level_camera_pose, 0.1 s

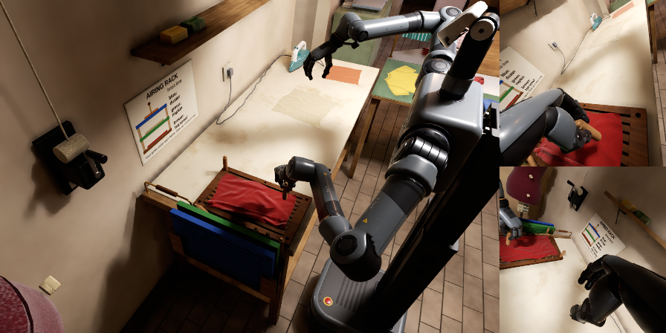R 282 625 1206, 0 100 0, -99 0 -12, 40, tips 17 19 124, 26 75 125, 6 75 125, -15 75 121. L 144 887 821, 0 100 -1, 32 -1 -95, 10, tips 17 -34 123, 25 -61 124, 6 -60 124, -14 -42 56. Base. Camera 1885, 0 69 73, 100 0 0
R570656551500600500401500488040t500500500i500500500m500500500r500500500 L536722455500600499532499405010t500500500i500500500m500500500r500500500 B500500500

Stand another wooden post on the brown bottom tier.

L543722458500600499527499404000t503475490i499514495m500513494
